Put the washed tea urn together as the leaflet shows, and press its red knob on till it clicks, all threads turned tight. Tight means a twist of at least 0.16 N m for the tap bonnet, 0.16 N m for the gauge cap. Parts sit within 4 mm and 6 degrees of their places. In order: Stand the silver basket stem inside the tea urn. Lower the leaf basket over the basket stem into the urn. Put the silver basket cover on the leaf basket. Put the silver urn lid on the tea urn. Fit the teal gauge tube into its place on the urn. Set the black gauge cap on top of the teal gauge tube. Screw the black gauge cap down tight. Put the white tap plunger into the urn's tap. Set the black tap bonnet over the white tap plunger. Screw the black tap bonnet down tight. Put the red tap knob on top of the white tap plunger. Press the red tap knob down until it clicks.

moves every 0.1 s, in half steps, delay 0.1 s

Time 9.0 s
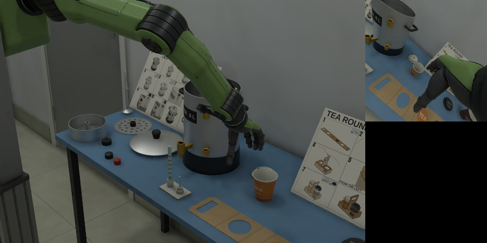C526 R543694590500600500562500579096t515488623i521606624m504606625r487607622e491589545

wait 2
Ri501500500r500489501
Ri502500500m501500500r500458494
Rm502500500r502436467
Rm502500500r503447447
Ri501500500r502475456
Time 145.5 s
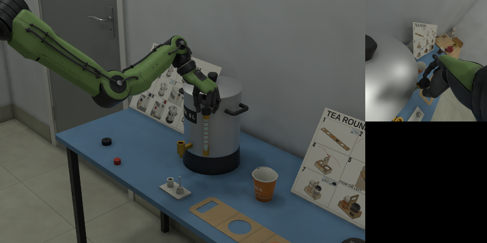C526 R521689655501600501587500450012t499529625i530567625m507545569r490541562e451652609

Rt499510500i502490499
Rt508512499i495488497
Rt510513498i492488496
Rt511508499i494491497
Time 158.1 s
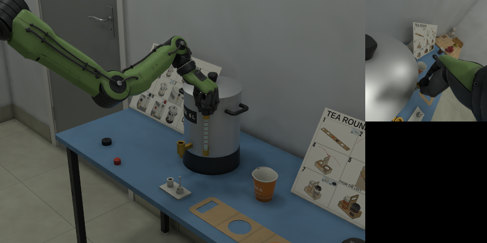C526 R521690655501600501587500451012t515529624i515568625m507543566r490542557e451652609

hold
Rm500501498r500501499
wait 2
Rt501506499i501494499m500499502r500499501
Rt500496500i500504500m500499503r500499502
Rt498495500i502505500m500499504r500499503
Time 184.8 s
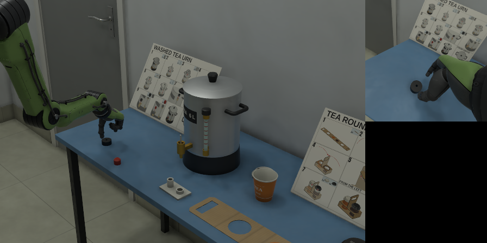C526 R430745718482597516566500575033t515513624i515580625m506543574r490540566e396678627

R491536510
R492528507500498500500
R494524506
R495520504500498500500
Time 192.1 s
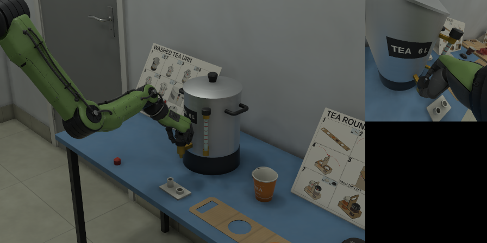C526 R500723663504597525599500484022t516521624i515572625m506545564r490542557e433667591

Rt484502500i515497500r500500502
Rt481508500i518493500m500500502
Rt487510500i513491500r500500502
Rt497511500i504490499m500500502
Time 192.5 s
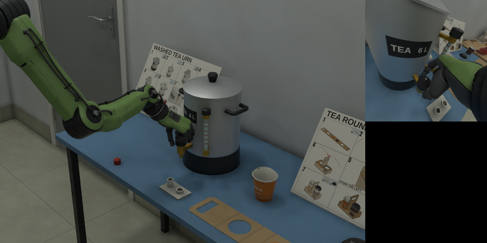C526 R500723662504597525599500484017t496524625i534568625m506545567r490542560e433667591

Rt506513500i495488498
Rt510513499i492487497
Rt511507500i493489497
Ri493490497r500500501
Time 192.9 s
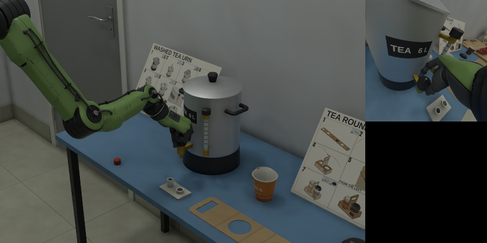C526 R500723662504597525599500484008t497531625i533563625m506545568r490542561e433667591

Rt512506500i492491497
Rt513507499i491491497m500500501
Rt514507498i490491496
Rt515509497i491491496
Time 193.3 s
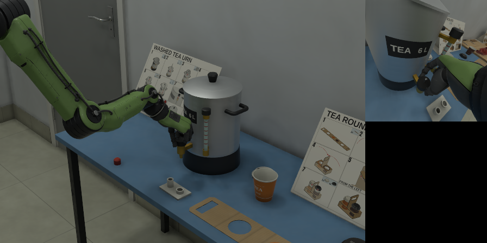C526 R500723662504597525599500484015t503526625i527566626m506545569r490542562e433667591

Rt514510497i491490496
Rt513512497i493489497
Rt511513497i495489497
Rt505499499i496503500
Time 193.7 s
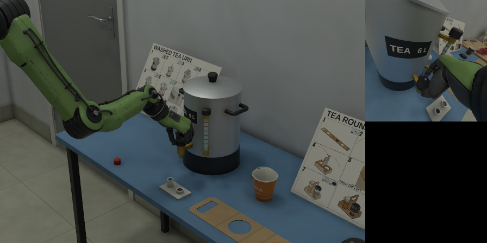C526 R500723662505597525599500484019t512522625i517568625m506545569r490542562e434667591

Rt503496499i498506500
Ri500506500
Rt495498500i505504500
Rt487502500i513499500
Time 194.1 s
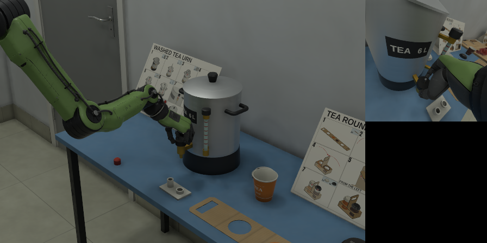C526 R500723662504597525599500484026t515519624i515573625m506545569r490542562e433667591

Rt481507500i518494500
Rt483509500i515492500
Rt492510500i507490500
Rt503512500i498489499
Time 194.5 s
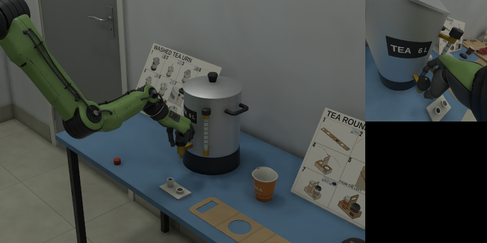C526 R500723662504597525599500484017t495524624i534568625m506545569r490542562e433667591

Rt510514500i493487498
Rt512509500i493489497
Rt511507500i493490497
Rt511506500
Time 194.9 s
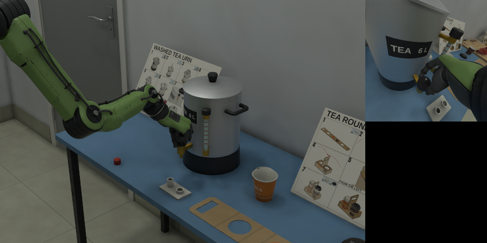C526 R500723662504597525599500484008t498531625i533563625m506545569r490542562e433667592

Rt512506499i492491496
Rt513507498i491491496
Rt514507498i490491496
Rt514509497i490490496
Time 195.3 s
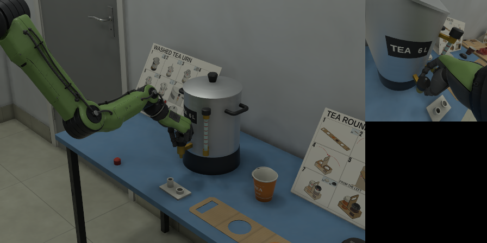C526 R500723662504597525599500484014t503526625i527566625m506545569r490542562e433667591

Rt514511497i492489497
Rt512513497i494489497
Rt505500499i495502500
Rt503498499i497504500
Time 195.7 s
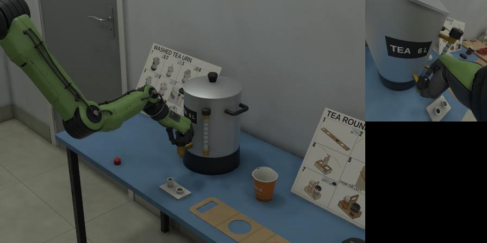C526 R500723662505597525599500484020t514521625i517568625m506545569r490542562e434667591

Rt501496499i498506500
Rt498498500i503504500
Rt490500500i510501500
Rt483505500i517496500
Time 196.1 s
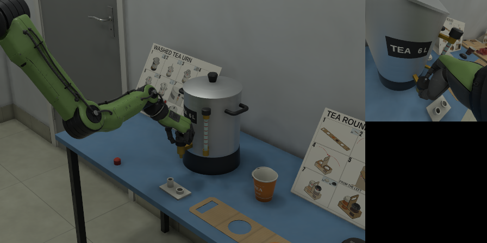C526 R500723662504597525599500484026t512518624i518574625m506545569r490542562e433667591

Rt481509500i517492500
Rt488510500i510491500
Rt499511500i502490499
Rt508513500i494487498
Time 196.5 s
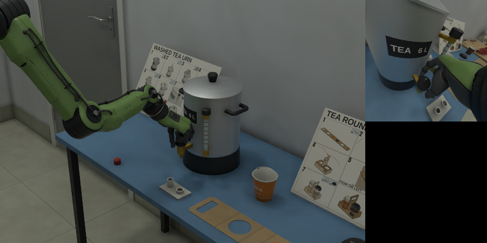C526 R500723662504597525599500484014t494526624i534566625m506545569r490542562e433667591

Rt511513499i492486497
Rt511507500i493489497
Rt511506500i493490497
Rt512506499i492490496
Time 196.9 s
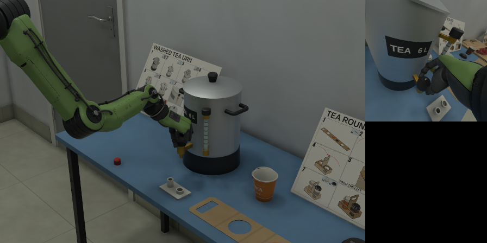C526 R500723662504597525599500484008t499531624i533564625m506545569r490542562e433667591

Rt513506499i491491497
Rt514507498i490491496
Rt515508498i490490497
Rt514510497i491490496
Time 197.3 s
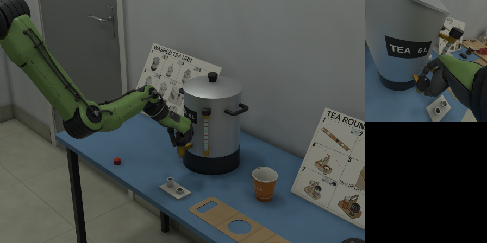C526 R500723662504597525599500484015t504526625i525567625m506545569r490542562e433667591

Rt513512497i493489497
Rt511513497
Rt505498500i497503500
Rt504496499i499506500
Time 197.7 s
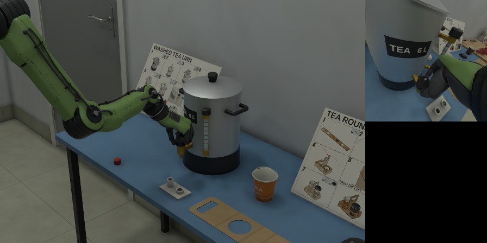C526 R500723662505597525599500484020t513522625i515568625m506545569r490542562e434667591

Rt501496499i500506500
Rt494498500i506503500
Rt486502500i514498500
Rt481507500i518493500
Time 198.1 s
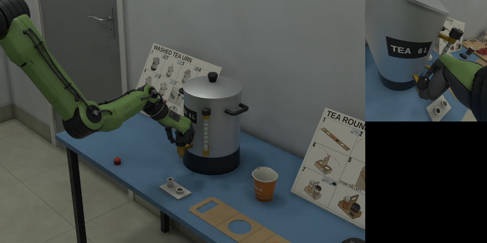C526 R500723663504597525599500484026t512518624i518574625m506545569r490542562e433667591

Rt485510500i514491500
Rt494511500i505490499
Rt505513500i497488498
Rt510514499i492487497
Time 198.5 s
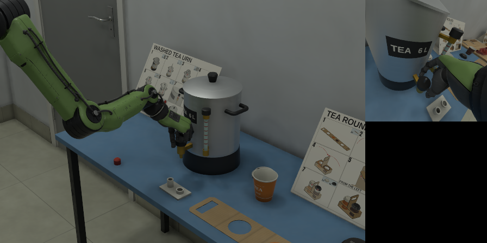C526 R500723662504597525599500484009t496530625i534563625m506545569r490542562e433667591

Rt511508500i493489498
Rt511507500i493490497
Rt512506500i493491497
Rt512506499i491491496
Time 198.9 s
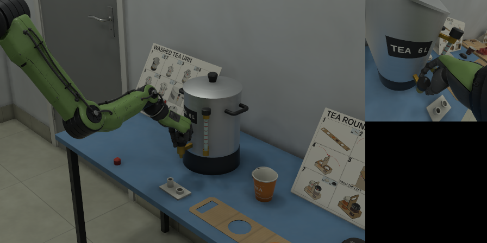C526 R500723662504597525599500484009t499530625i532564625m506545569r490542562e433667591

Rt513507498i490491496
Rt514508497i490491496
Rt514510497i491490497
Rt513512497i493489497
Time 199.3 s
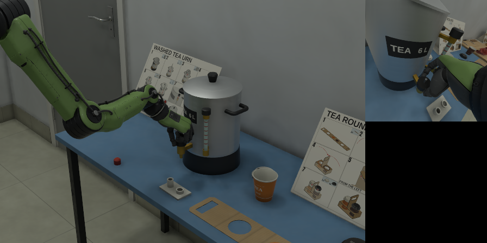C526 R500723662504597525599500484018t508523625i521568625m506545569r490542562e434667591

Rt511514497i495489497
Rt505500500i496502500
Rt503498499i498505500
Rt501497499i499506500
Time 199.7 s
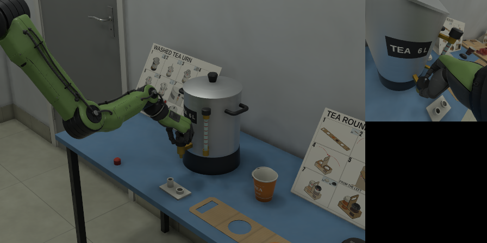C526 R500723662505597525599500484023t515520625i515570625m506545569r490542562e434667591

Rt496498499i503504500
Rt488501500i511500500
Rt482505500i517495500
Rt483509500i517492500
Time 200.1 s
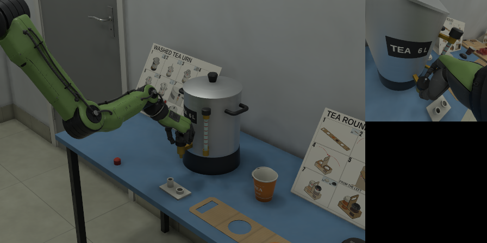C526 R500723662504597525599500484025t508519624i522573625m506545569r490542562e433667591

Rt490510500i509491500
Rt501512500i500489499
Rt508514500i493487498
Rt510513499i492486497
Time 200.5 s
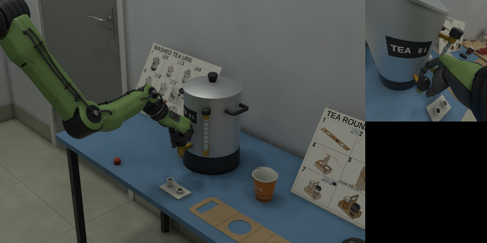C526 R500723662504597525599500484008t497531625i534563625m506545569r490542562e433667591

Rt511507500i493489497
Ri493490497
Rt512505499i491490496
R498500501t513506499i490491496
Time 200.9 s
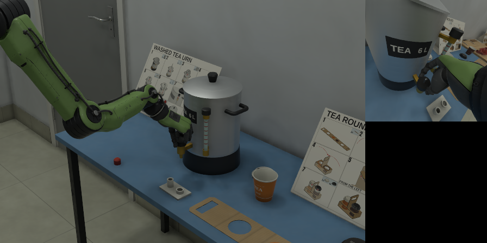C526 R500723662504597525599500484010t499530624i531565626m506545569r490542562e433667591

Rt514506498i490491496
Rt515508498i491490496
Rt514510497i492489496
Rt513512497i494489497
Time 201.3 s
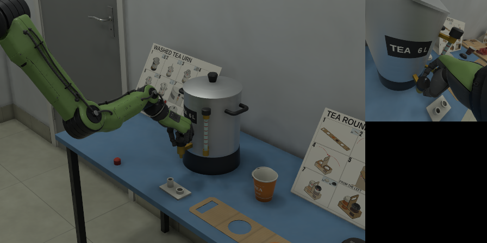C526 R500723662504597525599500484017t507524625i521568625m506545569r490542562e433667591

Rt511513497
Rt505498500i498504501
Rt503495499i499506500
Rt500496499i501506500
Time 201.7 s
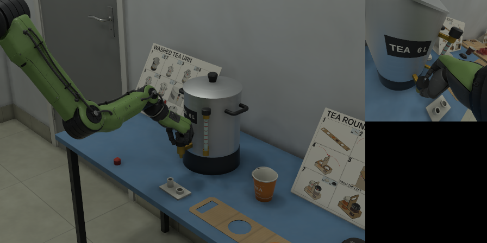C526 R500723662504597525599500484021t514521625i515570625m506545569r490542562e433667591

Rt492498500i508502500
Rt484503500i515497500
Rt481508500i518492500
Rt487510500i512491500
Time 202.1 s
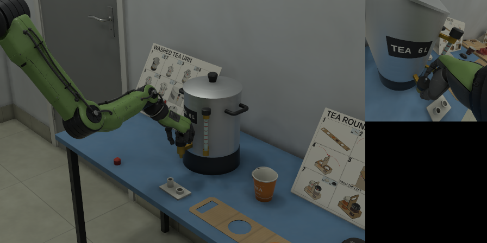C526 R500723662504597525599500484022t500521624i529571625m506545569r490542562e433667591

Rt497511500i504490499
Rt506513500i495488498
Rt510514499i492487497
Rt511507500i493489497
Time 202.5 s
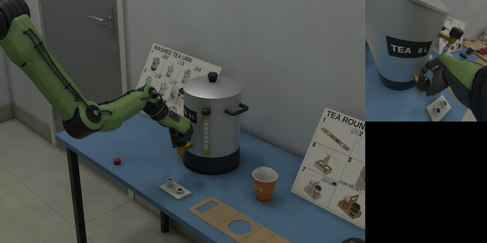C526 R500723662504597525599500484008t497531625i534563625m506545569r490542562e433667592

Ri493490497
Rt512506500i492491497
Rt513506499i491491497
Rt514507498i491491496
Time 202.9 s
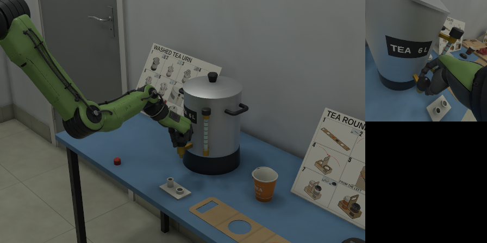C526 R500723662504597525599500484013t501528625i529565626m506545569r490542562e433667591

Rt514509497i491490496
Rt514510497i491490496
Rt512512497i492489497
R498500501t511514497
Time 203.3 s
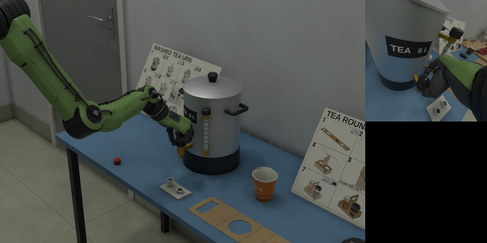C526 R500723662504597525599500484019t510522625i520568625m506545569r490542562e433667591

Rt504500499i496502500
Rt502497499i498506500
Rt501497499i500506500
Rt495498500i505504500
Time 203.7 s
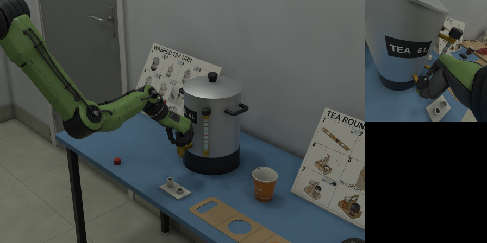C526 R500723662504597525599500484024t515519624i515571625m506545569r490542562e433667591

Rt487502500i513499500
Rt482506500i518494500
Rt483509500i515492500
Rt493510500i507491500
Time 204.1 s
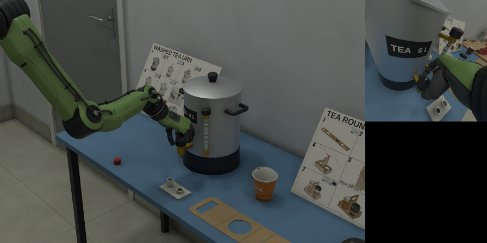C526 R500723662504597525599500484021t500521624i530570625m506545569r490542562e433667591

Rt503512500i498489499
Rt510514499i493486497
Rt511509500
Rt510507500i493490497
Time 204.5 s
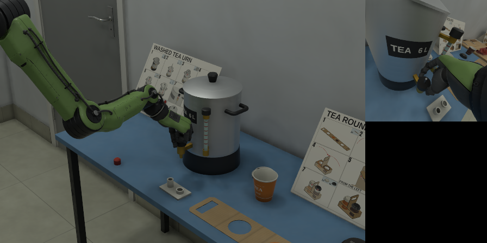C526 R500723662504597525599500484008t498531624i533563625m506545569r490542562e433667592

Rt511506500i492490497
Rt512506499i491491496
Rt513507498i491491496
Rt514508498i491491496
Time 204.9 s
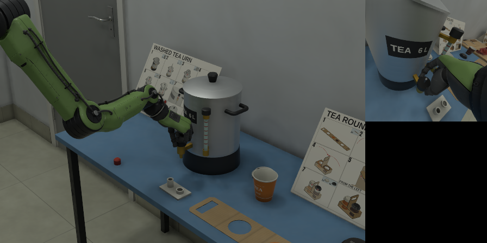C526 R500723662504597525599500484013t501528625i529566625m506545569r490542562e433667592

Rt514509498i491490497
Rt513511497i491489497
Rt511513497
Rt506500499i495501500
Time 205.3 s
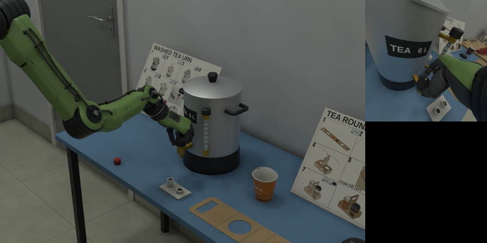C526 R500723662504597525599500484020t513522625i517568625m506545569r490542562e433667591

Rt503498499i498504500
Rt502496499i499506500
Rt497497500i502504500
Rt490500500i510501500
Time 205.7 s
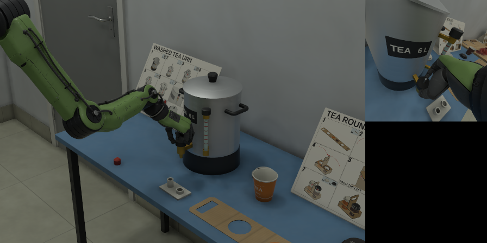C526 R500723662504597525599500484025t516519624i515573625m506545569r490542562e433667591

Rt483505500i516496500
Rt482509500i518492500
Rt488510500i510491500
Rt499511500i502489499
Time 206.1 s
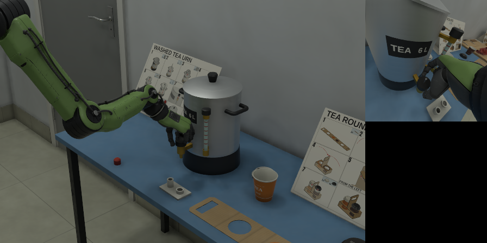C526 R500723662504597525599500484019t497523625i533568625m506545569r490542562e433667591

Rt508513500i494487498
Rt510513499i492487497
Rt510507500i492489497
Rt511506500i492490497
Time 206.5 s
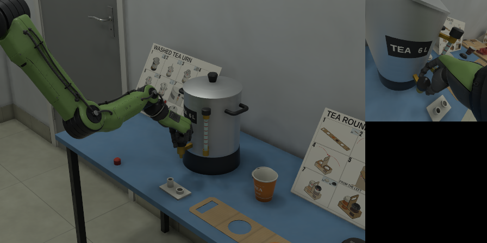C526 R500723662504597525599500484008t498531625i533563626m506545569r490542562e433667592

Rt512506499i492491496
Rt513506499i491491496
R498500501t514507498i491491496
Rt514509498i491490497
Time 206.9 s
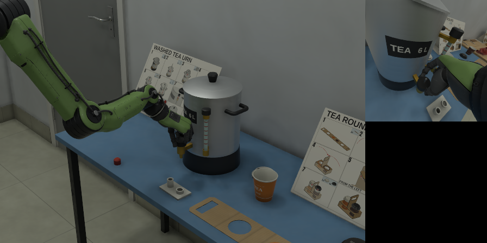C526 R500723662504597525599500484015t503526625i526567625m506545569r490542562e433667591

Rt514510497i492490497
Rt513512497i493489497
Rt511513497
Rt505499500i497503500
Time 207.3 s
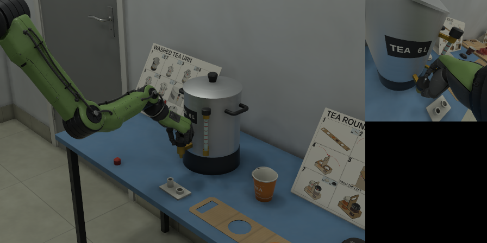C526 R500723662504597525599500484019t512522625i517568625m506545569r490542562e433667591

Rt503496499i499506500
Rt501496499i501506500
Rt494498499i507503500
Rt486502500i514498500
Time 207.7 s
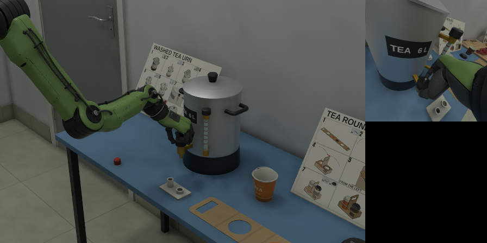C526 R500723662504597525599500484026t515518624i516573625m506545569r490542562e433667591

Rt481507500i518493500
Rt485510500i513491500
Rt494511500i505491499
Rt504513500i496489498
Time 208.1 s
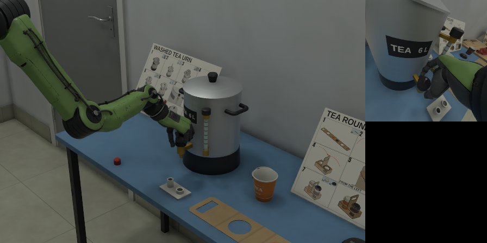C526 R500723662504597525599500484013t495527624i534565625m506545569r490542562e433667592

Rt510513500i493487497
Rt511508501i493489498
Rt511507500i493490498
Rt511506499i492491497
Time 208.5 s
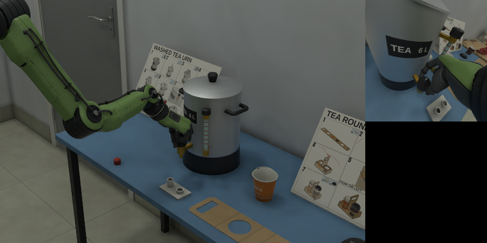C526 R500723662504597525599500484009t498531625i533563625m506545569r490542562e433667592

Rt512506498i491491496
Rt513507498i491491496
Rt514508498i491490496
Rt514510498i491490497
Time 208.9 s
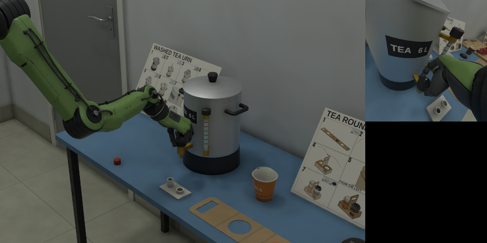C526 R500723662504597525599500484015t503525624i526567625m506545569r490542562e433667591

Rt513512497
Rt511513497i494489497
Rt505500499i496502500
Rt503498499i498505500
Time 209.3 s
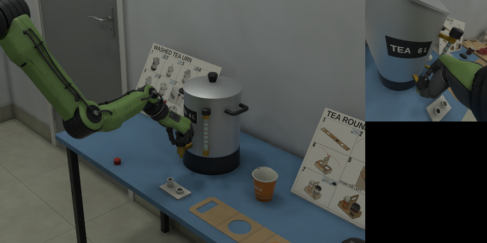C526 R500723662504597525599500484021t515521625i515568625m506545569r490542562e433667591

Rt501497499i499506500
Rt496498500i504504500
Rt488501500i511500500
Rt482505500i517495500
